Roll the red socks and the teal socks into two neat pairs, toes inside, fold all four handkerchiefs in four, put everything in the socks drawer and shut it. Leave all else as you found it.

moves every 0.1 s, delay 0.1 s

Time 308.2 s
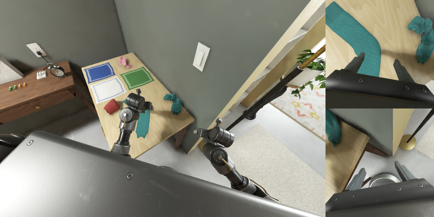C555 R561665315496591542596514477083e591640234 L471660360511590541599492489083e446643270 E515555

hold
R502500498 L502499499
R501499499 L501500500
hold
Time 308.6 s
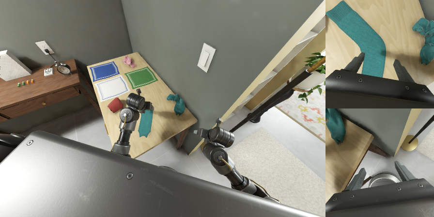C555 R561665315496591542596515477083e591640234 L471660360511590541599492490083e445643271 E515555

hold
hold
R498499501500500500505 L503500502500501500500
R489498511501499499500 L515499512500506500500
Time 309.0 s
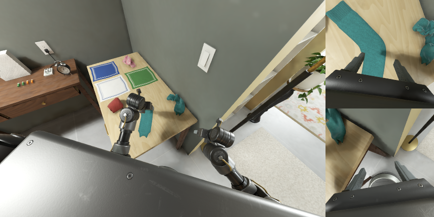C555 R561664315496591542596515477083e591640234 L471660361511590541599492489083e446643271 E515555

R479496521502499498511 L528499524500511500503
R473495526502499498500 L535499530501514500500
R473495527502498498506 L537499531501515500505
R473495526502498498500 L536499529501515500500
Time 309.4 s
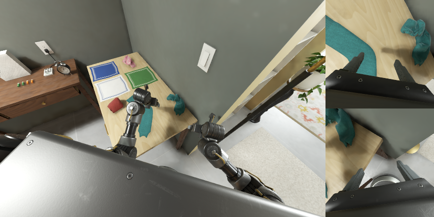C555 R551663325498590544597512479100e588638245 L485660371519590539595493471088e455639281 E515555

R474494523 L534498527500514499500
R483496515501499499500e486500511 L521498517500509499500
Re489505494 L508499506
Re491507485
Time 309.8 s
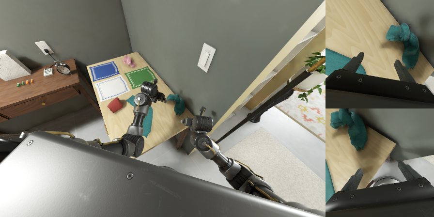C555 R544661331500589545598510481100e583638250 L494659379524590536591492458088e461635289 E515555

Re491507485 L500498498501500500500
Re491506486
Re490505488
R497500503501500500505e489504492 L503501504500501500503
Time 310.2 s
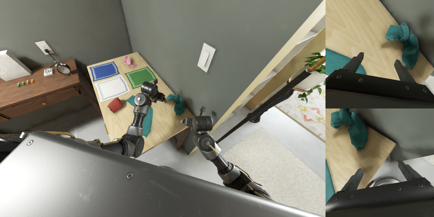C555 R544661332499589545598511481100e579640245 L494659379524590536591492458088e461635289 E515555

R488498512e490500507 L516500513500507500500
R480497523501499499500e487495523 L528499523500512501500
R480499536500499498500e478491532 L529503528499515502500
R485504545498500498500 L524507527499515504500
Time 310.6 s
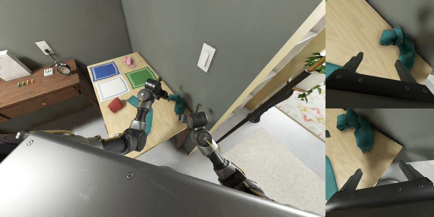C555 R537661341501589546598509482105e573639253 L503660387528591532584494445091e465629299 E515555

R487505548498501498500 L521507525499515505500
R488505547498500498500 L520507524499515506500
R489504547498500498500 L521507524499515506500
R490504543 L519507522499514505500
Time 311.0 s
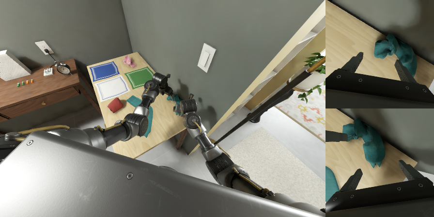C555 R533663361503590543598505481105e560632268 L512663397527593524570499429091e467617314 E515555

R494503527499500499500 L511504514500509503500
R498501509
hold
hold
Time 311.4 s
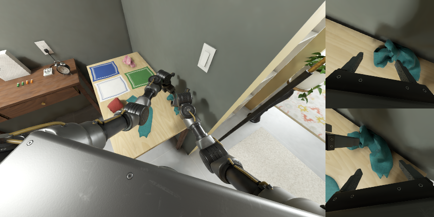C555 R531664367504591542598504481105e556628274 L515664401526594522564500423091e468611319 E515555

R501501500 L500501500500500500494
R501510502 L500511503
R500519503 L500519504500500500489
R500524503 L500523504
